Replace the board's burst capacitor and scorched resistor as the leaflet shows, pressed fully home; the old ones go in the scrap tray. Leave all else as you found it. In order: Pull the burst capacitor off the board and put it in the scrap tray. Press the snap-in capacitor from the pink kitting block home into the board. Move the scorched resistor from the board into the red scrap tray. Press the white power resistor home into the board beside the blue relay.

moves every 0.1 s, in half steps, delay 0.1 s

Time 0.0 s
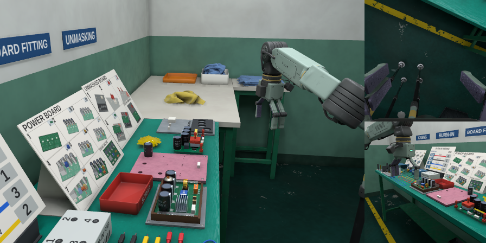C518 R575594523500600500474500596120e599553438

hold
B504498500
B516494499
B531489497
B544485496
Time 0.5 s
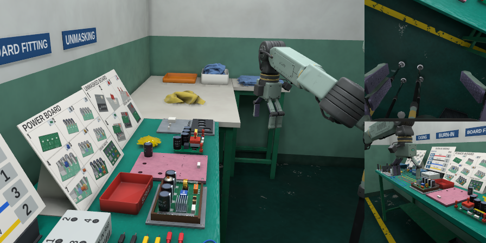C518 R569594524499600500474500597120e592553439

B550482495
B552481495
B550482495
B540486496
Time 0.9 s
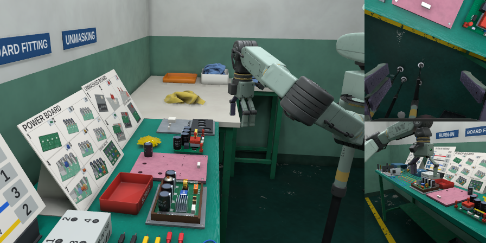C518 R545594528500600500475500597120e568553442

B527490498
B512496499
hold
hold
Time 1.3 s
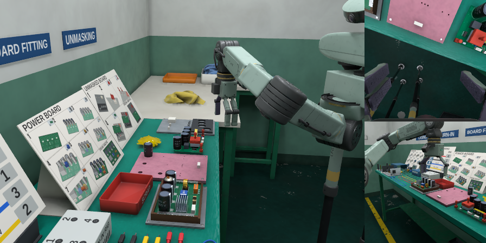C518 R538594529500600500476500597120e560553444

hold
hold
hold
hold
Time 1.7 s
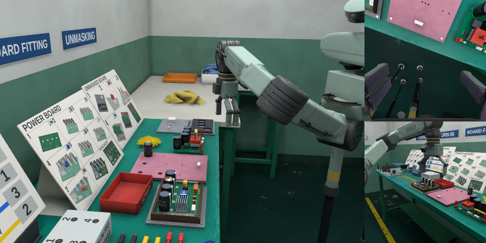C518 R538594529500600500476500597120e560553444

R484502478500492500460
R466506457500480500460
R450508435500470500460
R443510423500462500460
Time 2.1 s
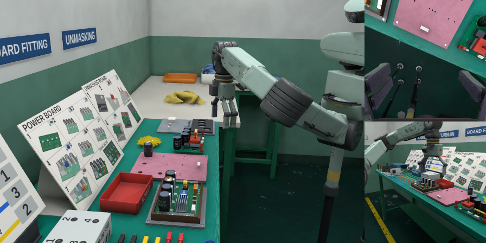C518 R532595521500600500464500593109e563554439

R439510418500456500460
R435510416500452500460
R437510418498450500460
R437510418498450502461
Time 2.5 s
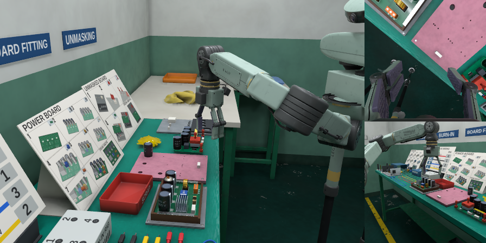C518 R518597504501600501435500576073e569556432

R437510416498448502500
R439510418500450502500
R437510418500450500500
R439510420500452500500
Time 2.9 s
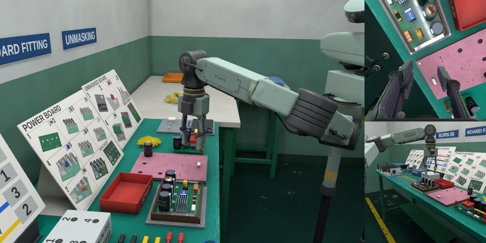C518 R507599488500600501414500550043e572557429

R439516420498454502500
R443524425498458502500
R451536439498466502500
R462544454500474502500
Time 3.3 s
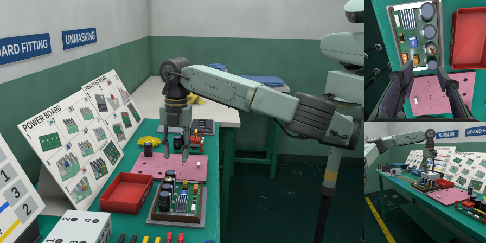C518 R493604470501600500401501517044e571559428

R478544474500484502500
R491534491
R498520500
hold
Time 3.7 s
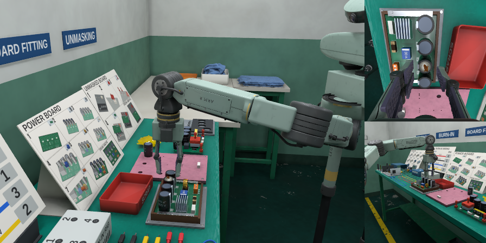C518 R490612467500600500400500510044e570563427

hold
hold
hold
R502522502
R502544502
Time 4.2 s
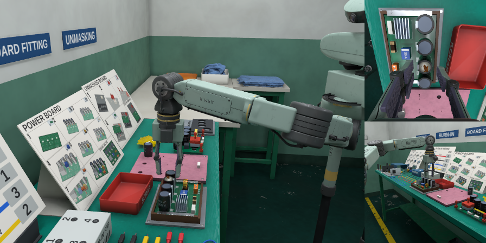C518 R490613467500600500401500510044e570564427

R502552500
R500542500
R500522502
hold
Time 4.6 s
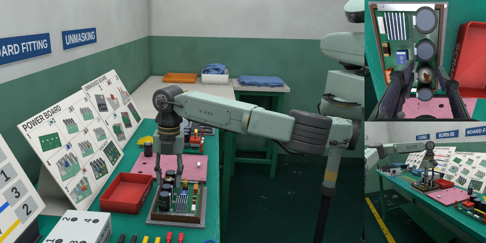C518 R490621467500600500401500510044e570568426

hold
R500500498500500500460
R500500498500502500460
R500500500500500500460
R500500500500500500460
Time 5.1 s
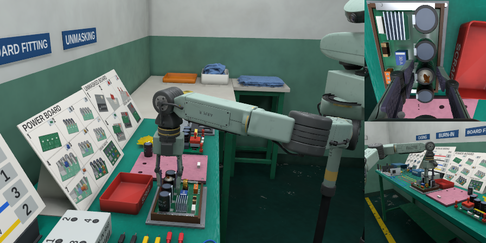C518 R490622467500600500401500511040e570568426

hold
hold
hold
hold
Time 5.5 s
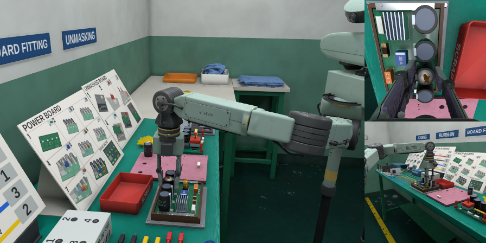C518 R490622467500600500401500511033e570568426

hold
hold
R500494500
R500488500
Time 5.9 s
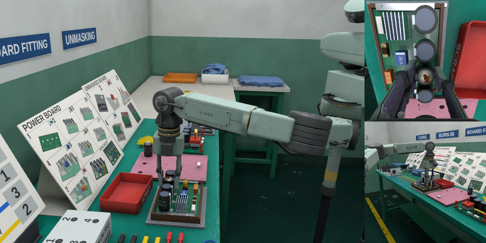C518 R490622467500600500401500511033e570568426

R500480500
R500478500
R500470500
R500466502
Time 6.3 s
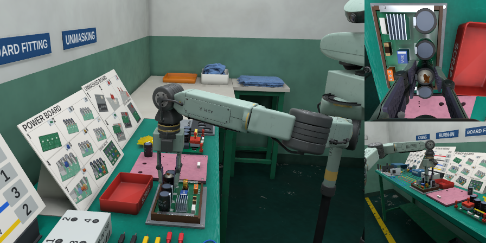C518 R490618467500600500401500511033e571565426

R500476502
hold
hold
R500476500
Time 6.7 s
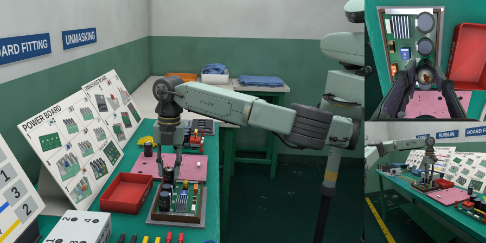C518 R490614467500600500401500511033e570564427

R498452500
R488446499
R472458499500502498500
R444474499498504498500
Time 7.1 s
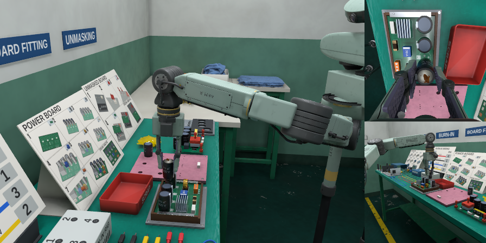C518 R489605467500600500401500511033e568560431

R422492497498504500500
R410512496498506502500
R406526496500506502500
R414540496500506502500
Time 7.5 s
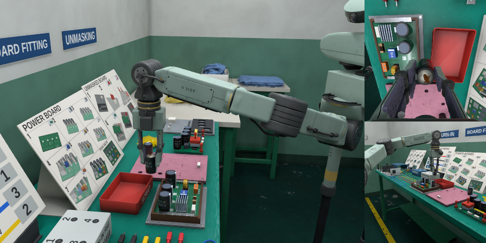C518 R472604467501600500401501515033e554563445

R430550496
R454562498498504504500
R476568498
R492564497
